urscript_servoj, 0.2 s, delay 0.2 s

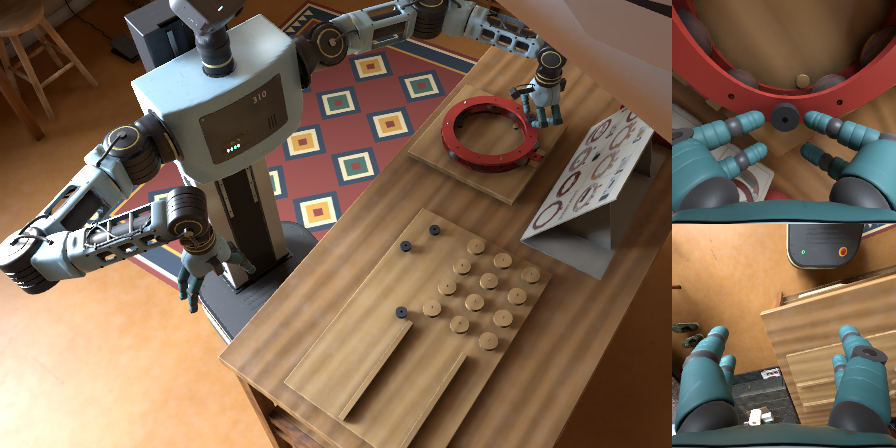R joints 89 72 -69 133 103 -104 -28, 355 -240 214, 0 0 -100, 0 100 0, 112, tips 19 -66 131, 19 66 131, -19 66 131, -19 -66 131. L joints 42 84 -48 60 90 -82 -52, 389 663 56, 0 -1 -100, -90 44 0, 33, tips 19 25 109, 19 -25 109, -19 -25 109, -19 25 109. Torso joints 638. Base. Camera 1030 -386 1248, -49 31 -81, 62 78 -7
servoj([1.5483, 1.2536, -1.2038, 2.3186, 1.7945, -1.8219, -0.4800]) # right
rq_move(0) # right
set_thumb([0.019, -0.066, 0.131]) # right
set_index([0.019, 0.066, 0.131]) # right
set_middle([-0.019, 0.066, 0.131]) # right
set_ring([-0.019, -0.066, 0.131]) # right
servoj([0.7308, 1.4651, -0.8427, 1.0393, 1.5695, -1.4266, -0.9145]) # left
rq_move(179) # left
set_thumb([0.019, 0.025, 0.109]) # left
set_index([0.019, -0.025, 0.109]) # left
set_middle([-0.019, -0.025, 0.109]) # left
set_ring([-0.019, 0.025, 0.109]) # left
set_torso([0.638])
set_base([0.000, 0.000, 0.0000])

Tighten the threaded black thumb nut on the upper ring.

servoj([0.6260, 1.5777, -0.8590, 1.1530, 1.6760, -1.3431, 0.2810]) # left
set_thumb([0.019, 0.025, 0.110]) # left
set_index([0.019, -0.026, 0.110]) # left
set_middle([-0.019, -0.024, 0.109]) # left
set_base([0.000, 0.000, 0.0002])
